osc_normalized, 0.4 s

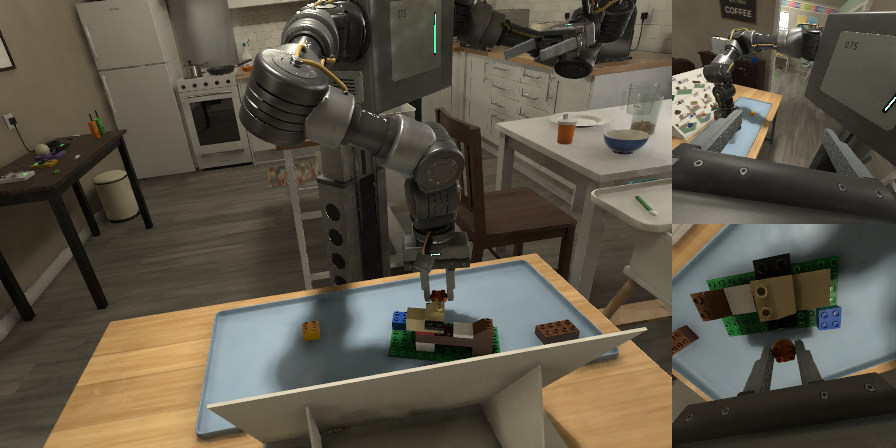R 414 -368 76, 3 9 -100, -83 -55 -7, 31. L 376 53 438, -51 -83 -22, -84 54 -6, 110. Camera 743 -934 568, -64 62 -46, 73 68 -10

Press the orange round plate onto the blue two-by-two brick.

[-0.273, -0.296, -0.077, 0.062, -0.008, -0.093, 0.61, 0.000, 0.000, 0.000, 0.000, 0.000, 0.000, -1.00]
